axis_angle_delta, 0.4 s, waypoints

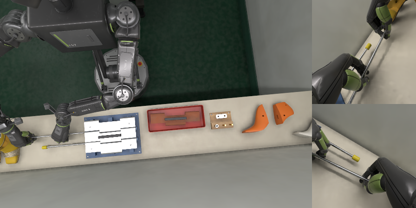R 504 -375 892, -1 18 -98, 100 1 0, 0, tips 8 45 121, 18 46 122, 7 44 66, -10 42 60, -22 40 55. L 504 -218 884, 19 -10 -98, -80 56 -21, 4, tips 16 -39 123, 24 -58 125, 6 -58 124, -10 -40 63, -21 -39 56. Base. Camera 470 295 1861, -9 1 -100, 9 100 0

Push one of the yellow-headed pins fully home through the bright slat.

right position: 0.1 0.2 -0.3; rotation: 0.98 0.18 0.07 0.1; thumb: 0.9 -0.2 0.2; index: -0.1 0.6 0.2; middle: 0.0 0.0 0.1; ring: 0.0 0.0 0.0; little: 0.1 0.0 -0.1
left position: 0.3 0.2 1.3; rotation: -0.01 -1.00 0.00 7.3; gripper: 0.1; thumb: 0.0 -0.1 -0.1; index: 0.0 0.2 -0.1; middle: 0.0 0.1 0.0; ring: 0.0 0.0 -0.1; little: 0.0 0.0 -0.1
